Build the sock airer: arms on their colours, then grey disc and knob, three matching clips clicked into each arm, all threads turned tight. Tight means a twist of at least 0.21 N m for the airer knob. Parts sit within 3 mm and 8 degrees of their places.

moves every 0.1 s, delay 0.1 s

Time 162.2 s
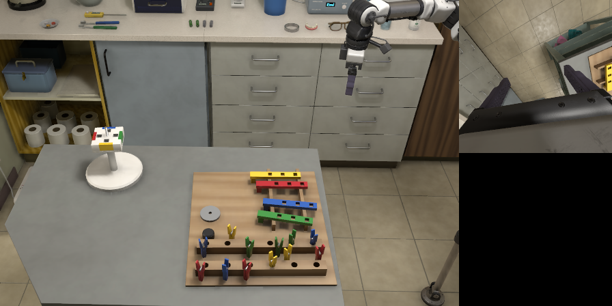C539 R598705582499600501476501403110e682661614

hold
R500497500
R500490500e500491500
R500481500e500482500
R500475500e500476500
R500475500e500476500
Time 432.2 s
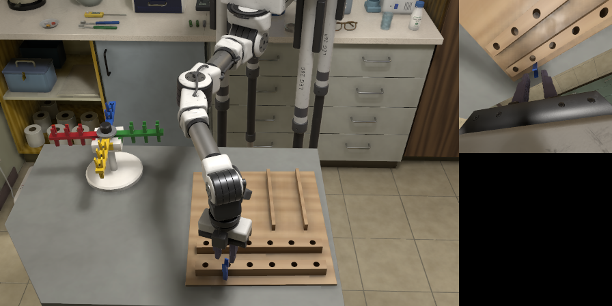C539 R501732436500600500594500467024e482674524

R499518499
R500516499
R500513500
R500509500500500501482
R500505500
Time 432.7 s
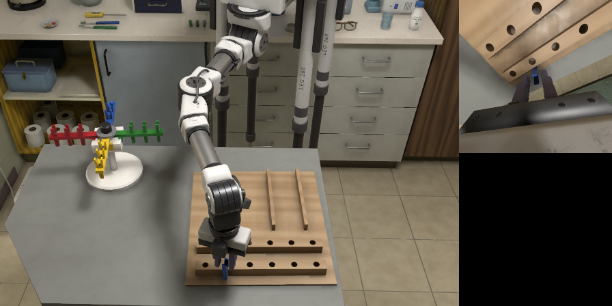C539 R501739435500600500594500467024e482678523

R500503500500500500500
hold
R500501500
hold
hold
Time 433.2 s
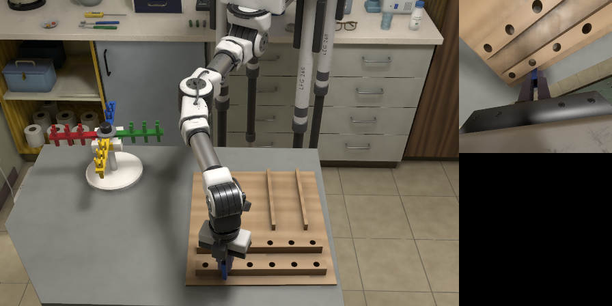C539 R501741435500600500594500467008e482678523

R500500500500500500497
R500500500500500500497
R500500500500500500497
R500500500500500500497
R500500500500500500497
R500495500500500500497
R500487500500500500497
R499473501500502500497
R498460503500506500497
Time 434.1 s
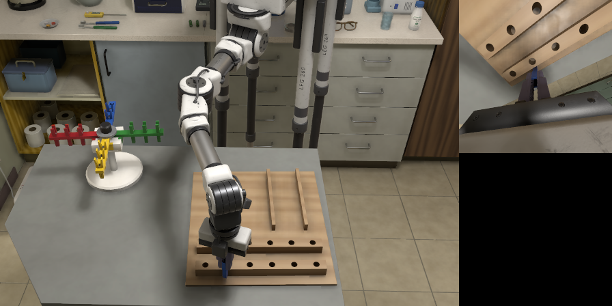C539 R501738435500600500594500466008e482677523

R495451507500509500497
R490449515500510500497
R484452523500510500497
R479457531500510500497
R476464537500510500497
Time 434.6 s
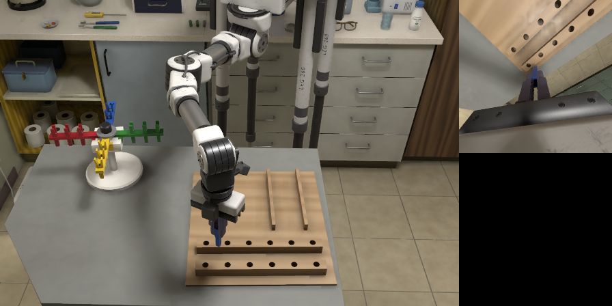C539 R496714443500600500588500452008e474665528

R473470542501510499497
R471476544501510499497
R470481545501510500497
R469485547500510500497
R469488548500510500497
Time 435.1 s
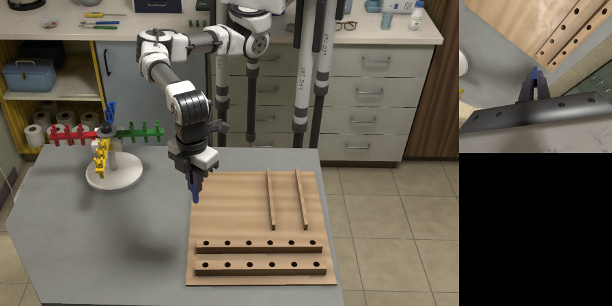C539 R482700465499600500578500437008e455656547

R468491548501511499497
R469493548501510499497
R468494548501510500497
R468494549501510500497
R468495549501510499497
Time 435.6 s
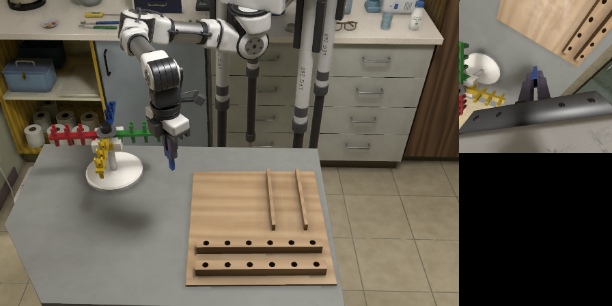C539 R466696489499600500565500424008e440652571

R469495548500510499497e487496554
R469495548500510500497
R469495548500510500497
R468495549501510500497
R468495549501510500497
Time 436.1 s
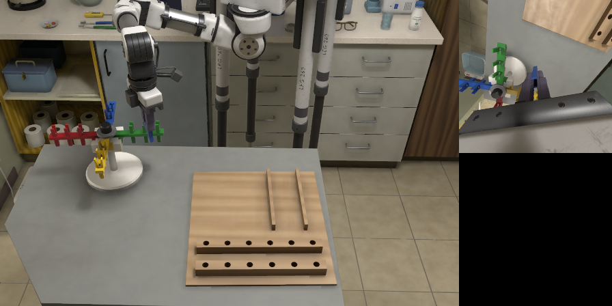C539 R450694514500600499551499414008e433651599

R468495548501510500497
R469495548500510500497
R469495548500510500497
R469495549500510500497
R469495549501510500497
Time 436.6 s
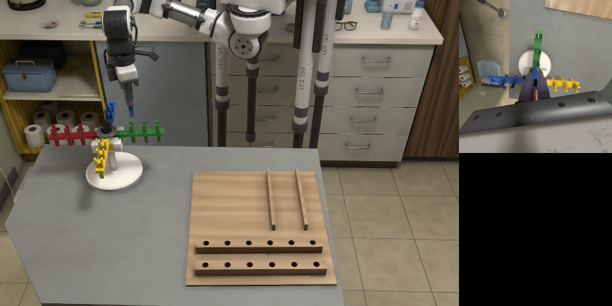C539 R434691539500600499534499406008e435653625

R468495548501510500497e518491542
R468497548500510500497e522486540
R469501548500511500497e521493538
R473510543500511500497e515505531
R478520533501510500497
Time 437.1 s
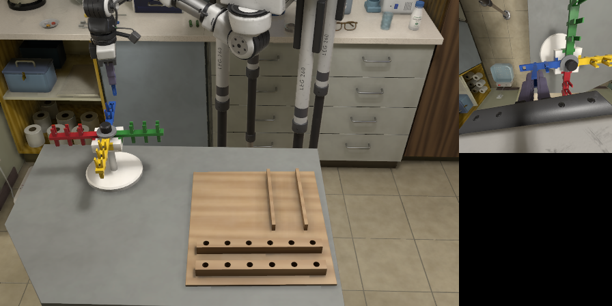C539 R418690564500600500516500401008e444650647

R486524521501507500497
R494521510500504500497
R499513503500501500497
R500506500500500500497
R500502499500500500497
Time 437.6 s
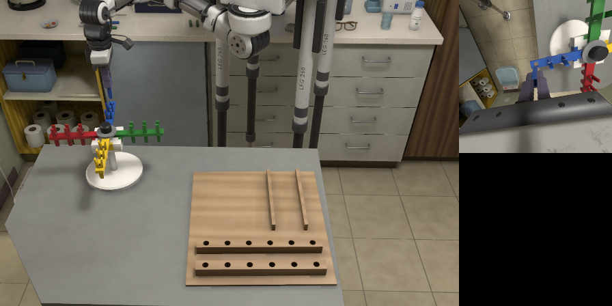C539 R413699572500600500508500400008e447656654

R500500499500500500497
R500500500500500500497
R500500500500500500497
R500500500500500500497
R500500500500500500497
R500500500500500500497
R500500500500500500497
R500500500500500500497
R500503500500500500497
R500508500500499500497
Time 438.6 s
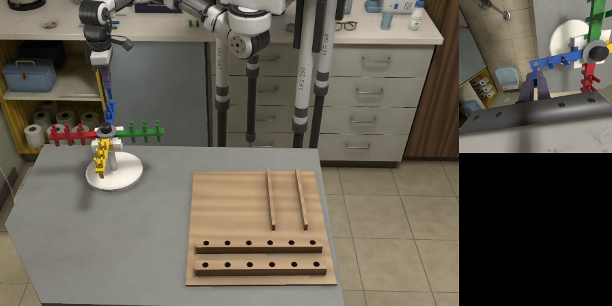C539 R413700572500600500508500400008e446656654

R499512500500499500497
R499512500500500500497
R500511500500500500497
R501509500500500500497
R500506500500500501497
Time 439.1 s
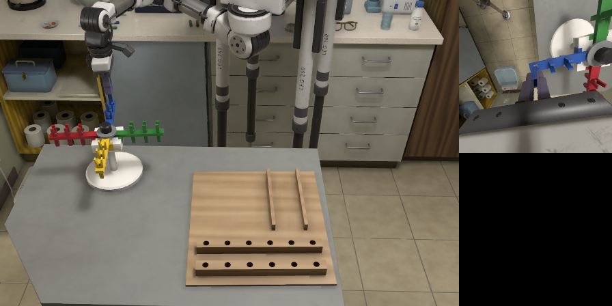C539 R413705572501600500508500400008e446658654

R500503500500500501497
R500501500500500500497
R500500500500500500497
R500500500500500500497
R501503500500500500497
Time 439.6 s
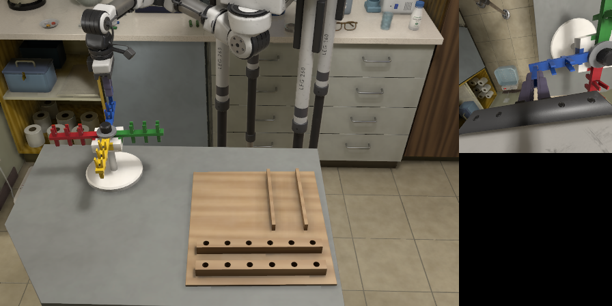C539 R413706572500600500508500400008e446659655

R502510500500501500497
R503515500500502500497
R502517500500501500497
R500515500500500500497
R499513500500500500497
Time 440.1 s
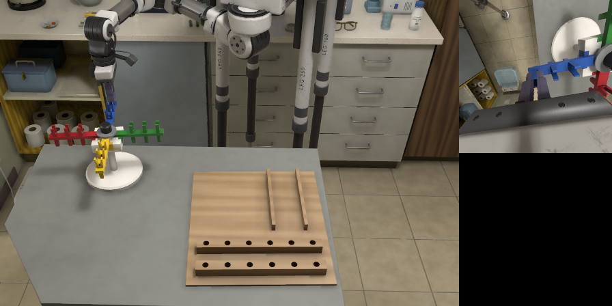C539 R414712572500600500507500400008e446661655

R499511500500500500497
R500510500
R500512500500500499497
R500512500501500499497
R500511501501500499497
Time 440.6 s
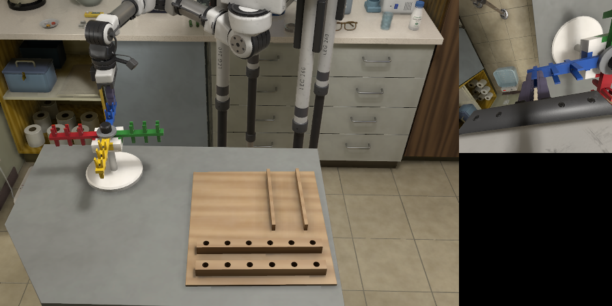C539 R414714571500600499507499400008e446663656

R499511501501500500497
R499511501501500499497
R500511500501500499497
R500511500501500500497
R500511500501500500497
R499511501501500499497
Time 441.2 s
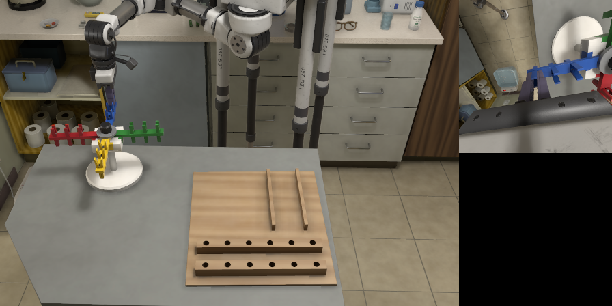C539 R414714571500600499507499400008e445663655

R499511501501500499497
R500511501501500500497
hold
R500511500501500499497
R500508500
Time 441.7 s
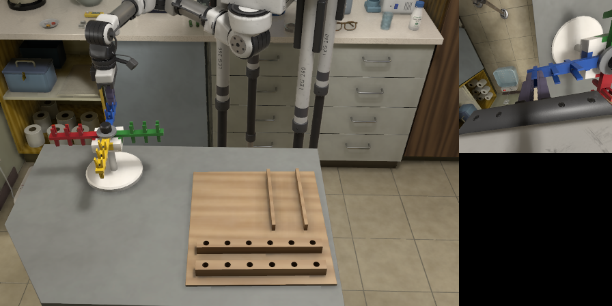C539 R414714571499600499507499400008e446663656

R500501500
R500498500
R500497500
hold
hold
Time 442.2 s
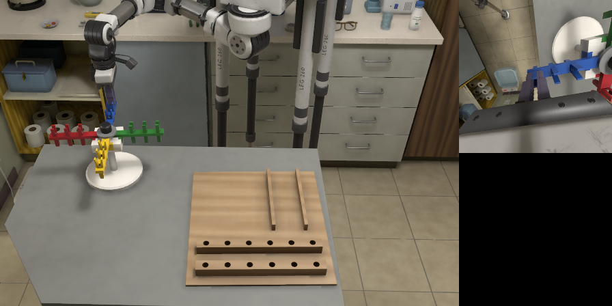C539 R414714571500600500507500400008e445663655

hold
R500499500499500500516
hold
R500500500
hold
hold
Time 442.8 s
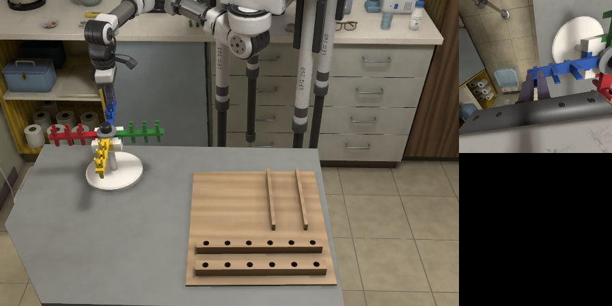C539 R413714571500600500507500400014e445663655

hold
hold
hold
R500493501
R500484501500500500540
R500472500500500500540
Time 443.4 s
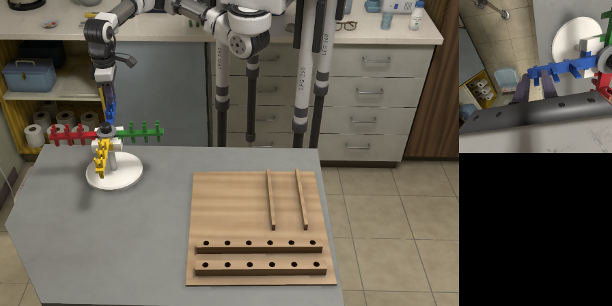C539 R413712572500600500507500400024e446662655

R500463500500500500540
R500458500500500500540
R500459500500500500540
R500468499500500500531
R500478500
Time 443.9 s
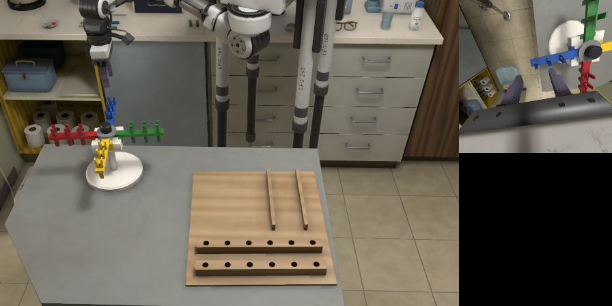C539 R414693572500600500507500400060e447654654

R500489500
R499495500
hold
hold
hold
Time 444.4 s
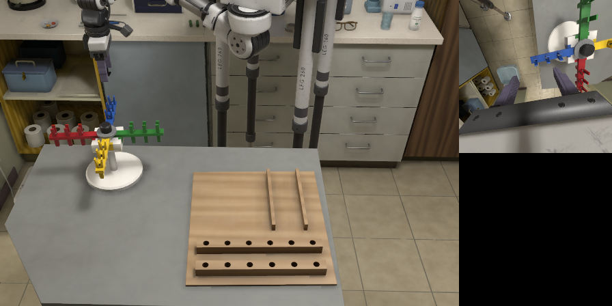C539 R413689571500600500507500400070e447651653

hold
hold
hold
hold
hold
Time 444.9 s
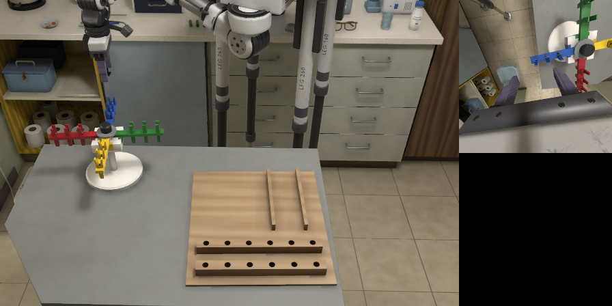C539 R413689571500600500507500400070e447651653

done
